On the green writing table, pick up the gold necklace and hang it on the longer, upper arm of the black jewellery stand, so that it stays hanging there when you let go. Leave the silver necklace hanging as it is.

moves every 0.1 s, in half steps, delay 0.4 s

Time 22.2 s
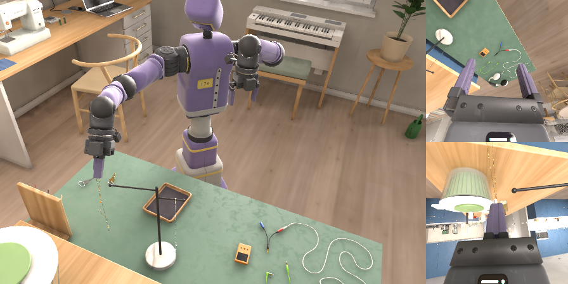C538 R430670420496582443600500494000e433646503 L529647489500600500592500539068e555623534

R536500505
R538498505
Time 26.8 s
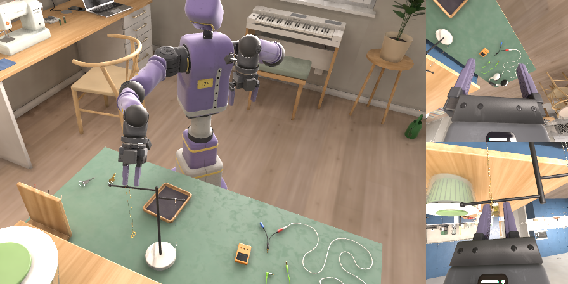C538 R452674418496582443600499493020e440649499 L529647489500600500592500539068e555623534

hold
hold
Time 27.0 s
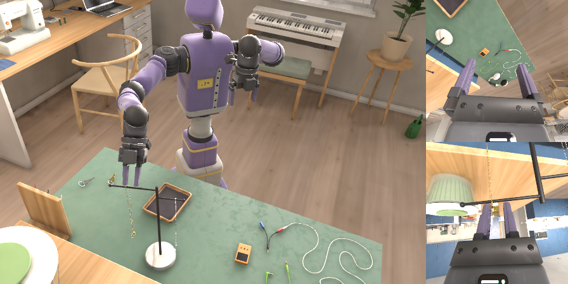C538 R452674418496582443600499493020e440649499 L529647489500600500592500539068e555623534

hold
hold
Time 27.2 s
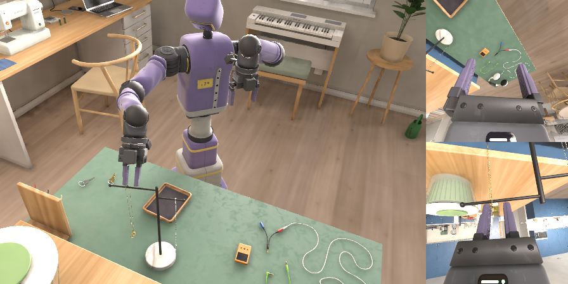C538 R452674418496582443600499493020e440649499 L529647489500600500592500539068e555623534

hold
hold
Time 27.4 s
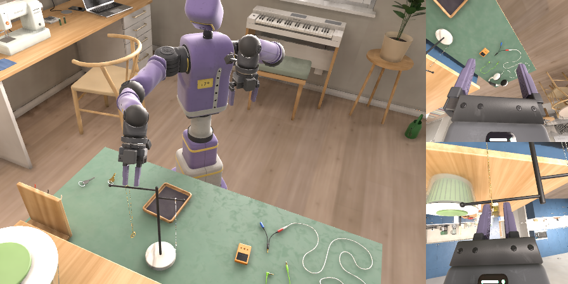C538 R452674418496582443600499493020e440649499 L529647489500600500592500539068e555623534

hold
hold
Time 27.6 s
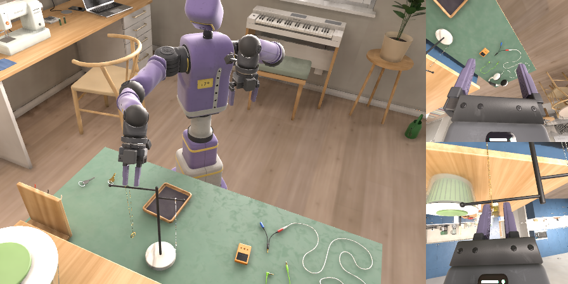C538 R452674418496582443600499493020e440649499 L529647489500600500592500539068e555623534

hold
hold
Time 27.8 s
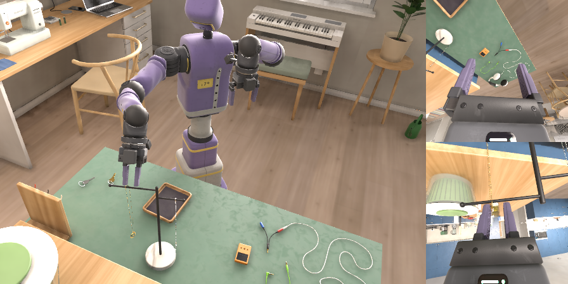C538 R452674418496582443600499493020e440649499 L529647489500600500592500539068e555623534

hold
hold
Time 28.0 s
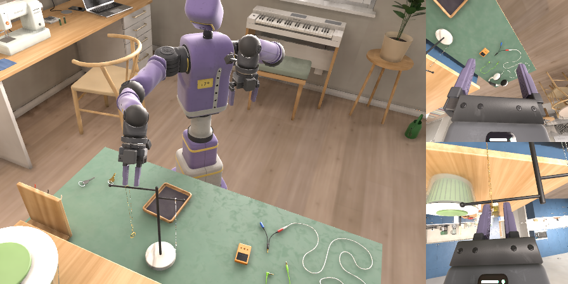C538 R452674418496582443600499493020e440649499 L529647489500600500592500539068e555623534

hold
hold
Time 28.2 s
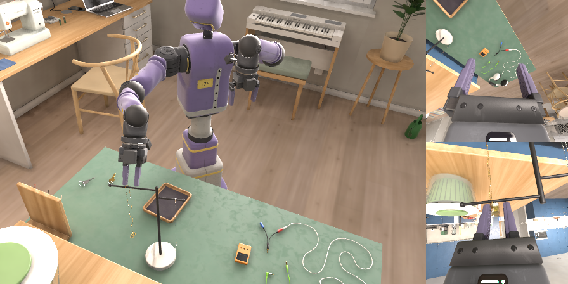C538 R452674418496582443600499493020e440649499 L529647489500600500592500539068e555623534

hold
hold
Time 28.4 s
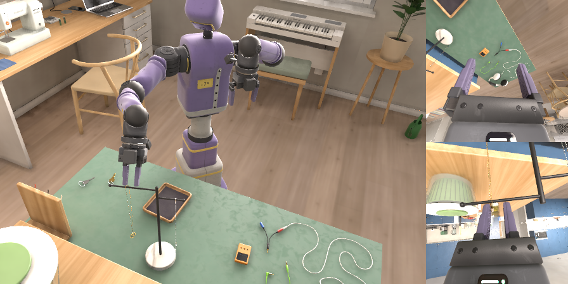C538 R452674418496582443600499493020e440649499 L529647489500600500592500539068e555623534

hold
hold
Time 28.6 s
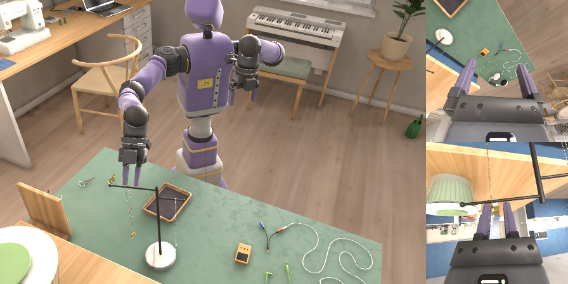C538 R452674418496582443600499493020e440649499 L529647489500600500592500539068e555623534

hold
hold
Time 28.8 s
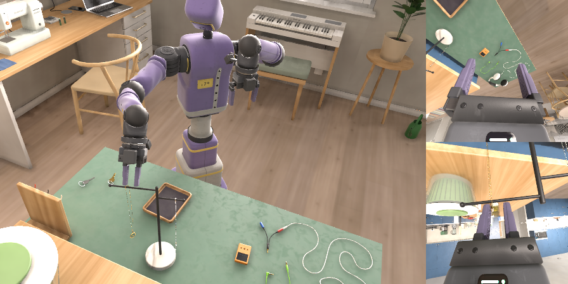C538 R452674418496582443600499493020e440649499 L529647489500600500592500539068e555623534

hold
hold
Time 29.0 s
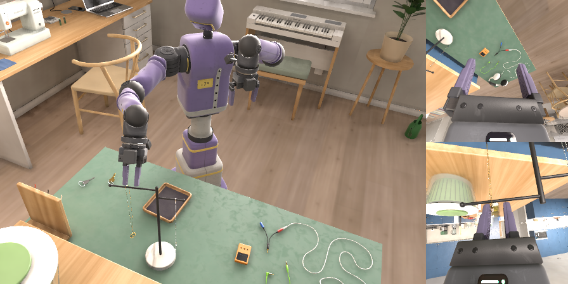C538 R452674418496582443600499493020e440649499 L529647489500600500592500539068e555623534

hold
hold
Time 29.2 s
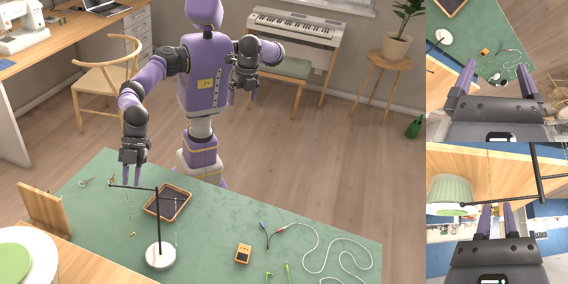C538 R452674418496582443600499493020e440649499 L529647489500600500592500539068e555623534

R502498508502494510500
R500498508504486522500
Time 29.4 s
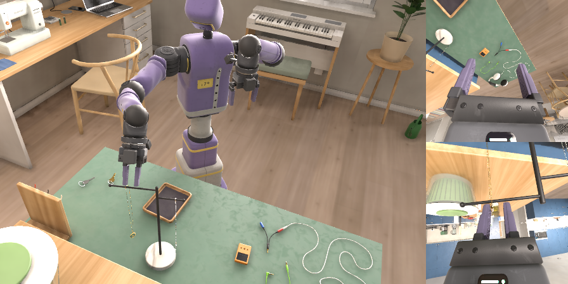C538 R452674418496582443600499493020e440649499 L529647489500600500592500539068e555623534

R500496508506482527500
R500496510506480527500
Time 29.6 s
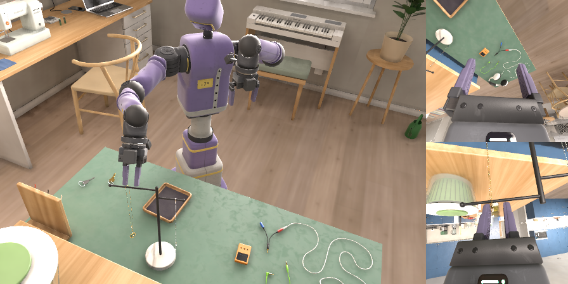C538 R452674418496582443600499493020e440649499 L529647489500600500592500539068e555623534

R500496510506480529500
R498496509506480529500
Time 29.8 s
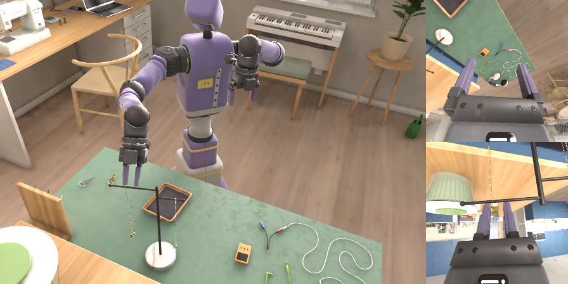C538 R452674419493582444600507498020e441649499 L529647489500600500592500539068e555623534

R500496508506480529500
R500498508506480529500
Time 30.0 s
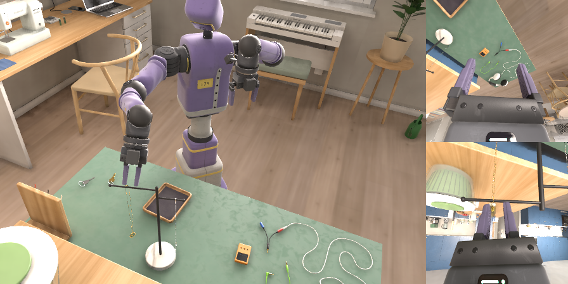C538 R452674419488583445598518506020e442648498 L529647489500600500592500539068e555623534

R500498508508480529500
R498498509506480529500
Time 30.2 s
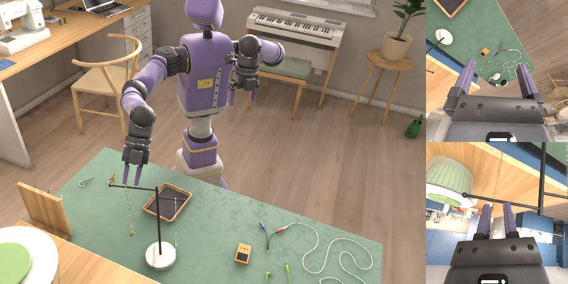C538 R451674419483582446595529514020e443648498 L529647489500600500592500539068e555623534

R498498509506480529500e510494498
R498498509506480529500e509490496
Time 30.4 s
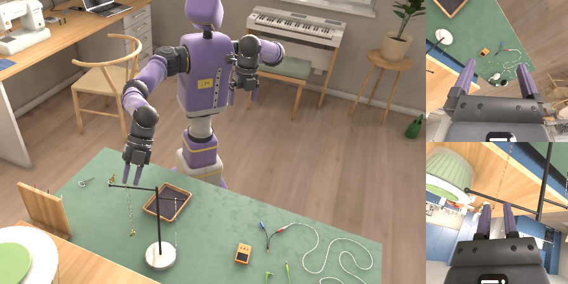C538 R451674419478581446590539522020e444647498 L529647489500600500592500539068e555623534

R498498509506480527500e511498494
R500500508506480527500e511500494
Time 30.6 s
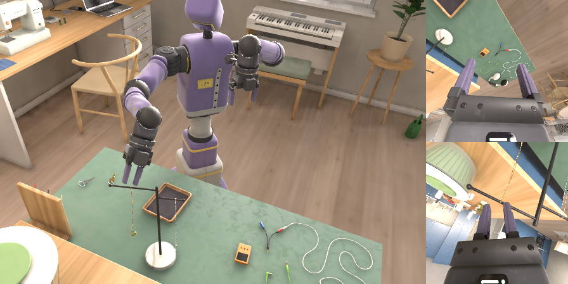C538 R451674420474581447585546528020e444647498 L529647489500600500592500539068e555623534

R500500508506480529500e509500496
R499498506506480529500e510504498
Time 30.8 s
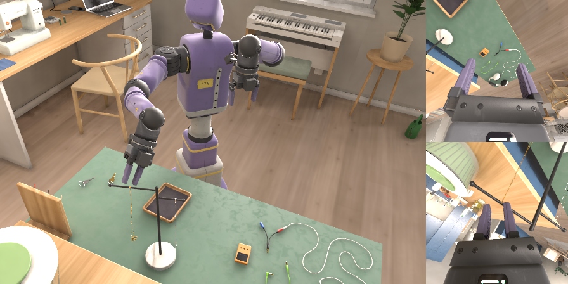C538 R450674420469578446576554535020e444647498 L529647489500600500592500539068e555623534

R497500507508480529500
R497502507507480527500
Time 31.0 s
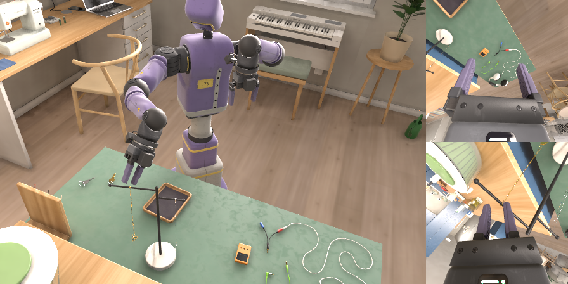C538 R450674420465576445567561542020e444646498 L529647489500600500592500539068e555623534

R497500507505482525500
R499498506505484524500
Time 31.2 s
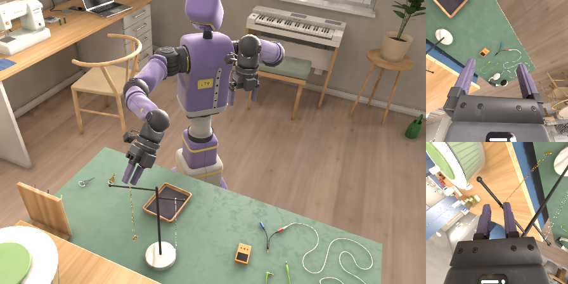C538 R450674420460572444553568550020e444646498 L529647489500600500592500539068e555623534

R501498506503492514500
R501498506
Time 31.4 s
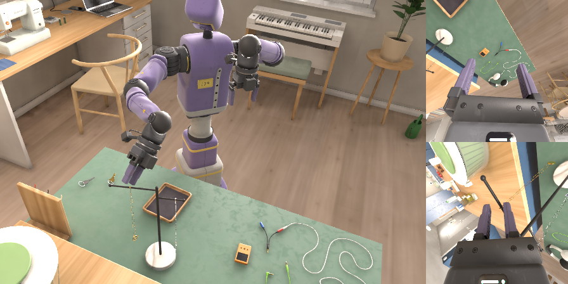C538 R449674420457570443542572556020e444647498 L529647489500600500592500539068e555623534

hold
hold
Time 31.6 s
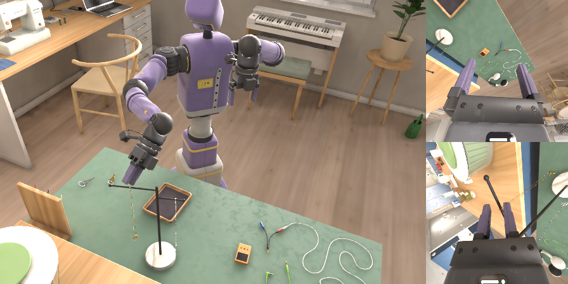C538 R449674420454567441531574559020e443647498 L529647489500600500592500539068e555623534

hold
hold
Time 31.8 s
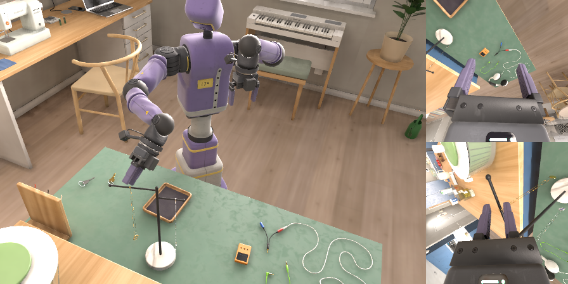C538 R449674420454566441529574560020e443647498 L529647489500600500592500539068e555623534

hold
hold
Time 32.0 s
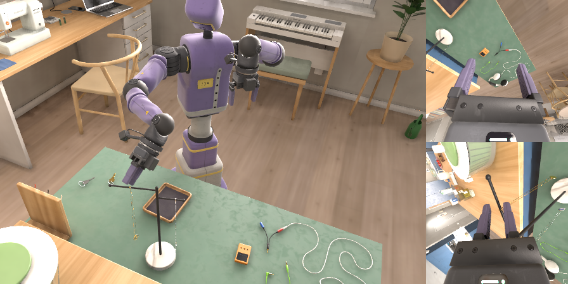C538 R449674420454566441530574560020e443647498 L529647489500600500592500539068e555623534

hold
hold
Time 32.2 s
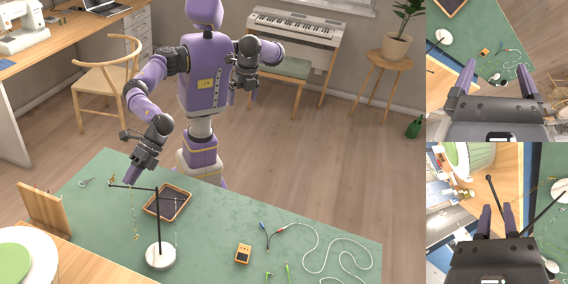C538 R449674420454566441530574560020e443647498 L529647489500600500592500539068e555623534

R505488515500498500540
R508476529500498500540
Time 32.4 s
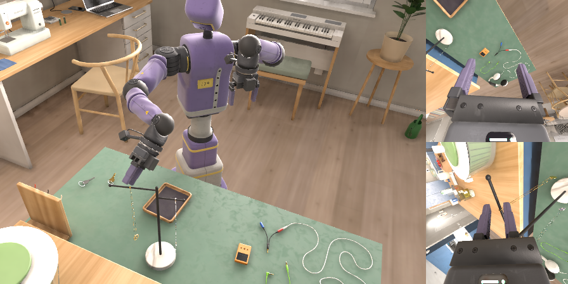C538 R449674420454566441530574560020e443647498 L529647489500600500592500539068e555623534

R510464551500500500540
R511460573500502500540
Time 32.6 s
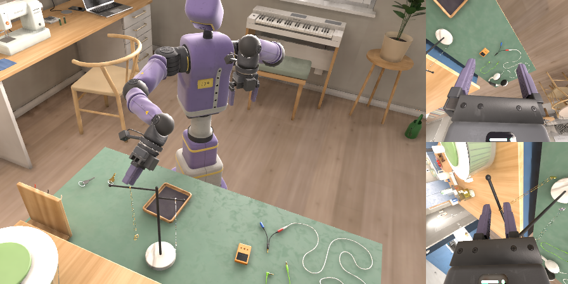C538 R449674420454566441530574560020e443647498 L529647489500600500592500539068e555623534

R506464591500500500527
R503474597
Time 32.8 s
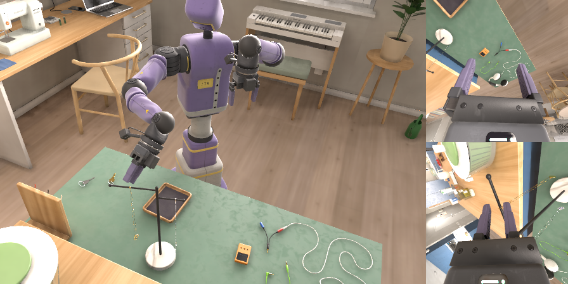C538 R450672423454566440529574560027e441646499 L529647489500600500592500539068e555623534

R500482584
R501488557
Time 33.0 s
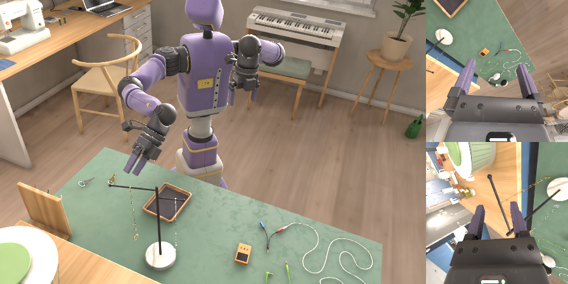C538 R451669428454566440529575560049e439646500 L529647489500600500592500539068e555623534

R502494530
hold
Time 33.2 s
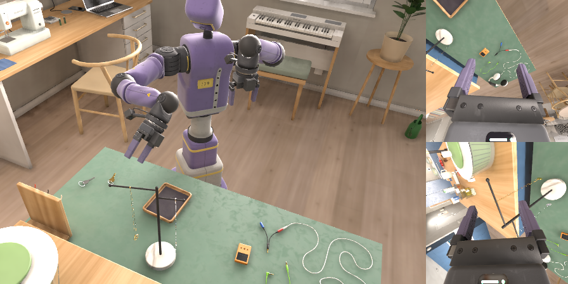C538 R451665438454566440529575560068e433645503 L529647489500600500592500539068e555623534

hold
hold
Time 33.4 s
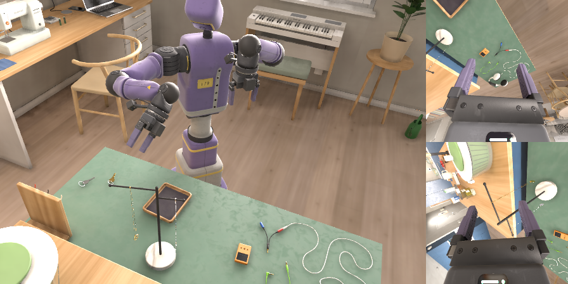C538 R451663446454565440529575559068e428645506 L529647489500600500592500539068e555623534

hold
hold
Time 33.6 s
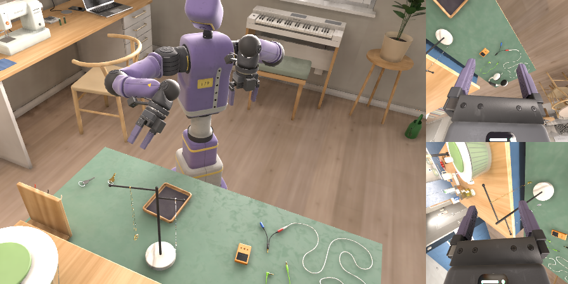C538 R451663448454566440529575560068e427645506 L529647489500600500592500539068e555623534

hold
R502498502
